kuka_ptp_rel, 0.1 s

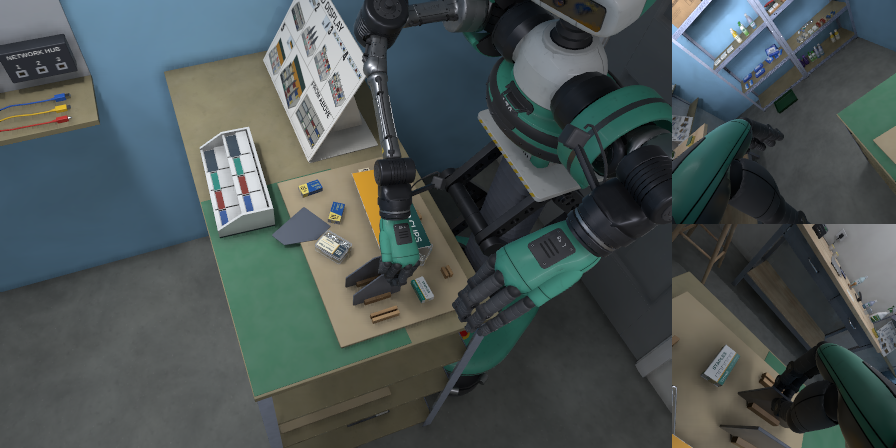R joints 102 4 -111 87 93 -30 -11, 434 199 947, 22 4 -98, -1 100 4, 0, tips 15 39 124, 24 52 125, 6 52 125, -9 40 59, -21 39 54. L joints 11 112 24 91 109 -82 10, 432 445 1311, 0 0 -100, -100 0 0, 96, tips 15 12 123, 21 -106 124, 4 -106 125, -13 -107 122, -28 -104 102. Torso joints 293. Base. Camera 756 674 1926, -21 -53 -82, -94 34 3

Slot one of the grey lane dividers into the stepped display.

R: PTP_REL {A1 0.78, A2 0.44, A3 1.04, A4 0.47, A5 0.72, A6 -1.14, A7 -0.23}
R: SET_ring({ring_x 0.1, ring_y 0.8, ring_z -1.6})
R: SET_little({little_x -0.5, little_y 1.1, little_z -2.0})
L: PTP_REL {A1 0.05, A2 -0.02, A3 -0.01, A4 0.03, A5 -0.02, A6 -0.02, A7 0.01}
